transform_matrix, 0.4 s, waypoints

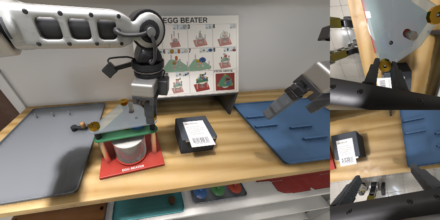R 376 -300 227, 34 6 -94, 18 -98 0, 110. L 425 28 175, -1 0 -100, 98 -19 -1, 25. Base. Camera 127 -2 420, 80 -2 -60, -2 -100 0
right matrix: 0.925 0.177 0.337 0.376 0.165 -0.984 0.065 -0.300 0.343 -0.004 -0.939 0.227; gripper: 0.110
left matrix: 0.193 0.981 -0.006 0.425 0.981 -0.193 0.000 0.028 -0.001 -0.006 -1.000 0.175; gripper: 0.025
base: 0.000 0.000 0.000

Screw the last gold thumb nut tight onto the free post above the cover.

left matrix: 0.850 0.526 -0.005 0.425 0.526 -0.850 0.005 0.028 -0.001 -0.007 -1.000 0.175; gripper: 0.000
